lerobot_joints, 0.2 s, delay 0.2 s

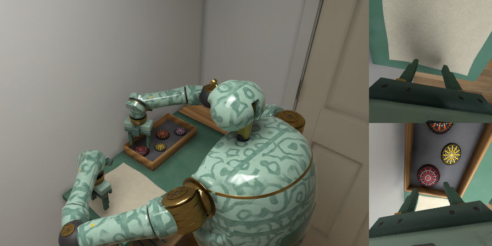R joints 100 -1 -105 47 -109 94 -102, 609 -14 880, 1 1 -100, -85 -52 -1, 64. L joints 69 52 -66 103 109 -114 1, 491 275 847, 0 0 -100, -99 -10 0, 60. Torso joints 271. Base. Camera -347 676 1944, 55 -55 -63, -70 -72 1
{"right_j1.pos": 99.8, "right_j2.pos": -1.3, "right_j3.pos": -104.6, "right_j4.pos": 47.5, "right_j5.pos": -108.6, "right_j6.pos": 93.7, "right_j7.pos": -101.8, "right_grip.pos": 58, "left_j1.pos": 69.3, "left_j2.pos": 51.5, "left_j3.pos": -66.1, "left_j4.pos": 103.5, "left_j5.pos": 109.0, "left_j6.pos": -113.7, "left_j7.pos": 0.7, "left_grip.pos": 55, "t1.pos": 271.3, "forward.pos": 0.0, "left.pos": 0.0, "turn_left.pos": 0.0}

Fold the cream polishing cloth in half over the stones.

{"right_j1.pos": 99.8, "right_j2.pos": -2.9, "right_j3.pos": -102.9, "right_j4.pos": 62.9, "right_j5.pos": -112.4, "right_j6.pos": 93.4, "right_j7.pos": -67.7, "right_grip.pos": 54, "left_j1.pos": 67.0, "left_j2.pos": 50.9, "left_j3.pos": -66.0, "left_j4.pos": 102.3, "left_j5.pos": 105.8, "left_j6.pos": -111.4, "left_j7.pos": -1.1, "left_grip.pos": 55, "t1.pos": 271.2, "forward.pos": 0.0, "left.pos": 0.1, "turn_left.pos": 0.0}
